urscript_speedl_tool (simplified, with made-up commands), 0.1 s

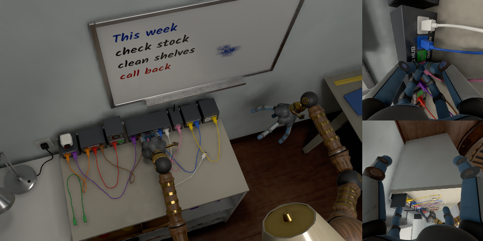R 532 1660 869, -50 86 -6, -52 -36 -77, 195, tips 0 -110 179, 109 0 179, 0 109 179, -109 0 179. L -104 1703 807, -30 57 77, 81 58 -11, 7, tips 0 16 179, 8 2 173, 0 -11 175, -15 -7 177. Base. Camera 1755, 4 88 47, 100 -4 0

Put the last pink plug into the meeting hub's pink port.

right: speedl(in_tool([0.000, 0.000, 0.000, 0.00, 0.00, 0.00]), a=5)
right: rq_move(0)
right: set_thumb([0.000, 0.000, 0.000])
right: set_index([0.000, 0.000, 0.000])
right: set_middle([0.000, 0.000, 0.000])
right: set_ring([0.000, 0.000, 0.000])
left: speedl(in_tool([0.001, -0.009, 0.004, 0.00, 0.00, 0.00]), a=5)
left: rq_move(255)
left: set_thumb([0.000, 0.000, 0.000])
left: set_index([0.000, 0.000, 0.000])
left: set_middle([0.000, 0.000, 0.000])
left: set_ring([0.000, 0.000, 0.000])
set_base([0.000, 0.000, 0.00])
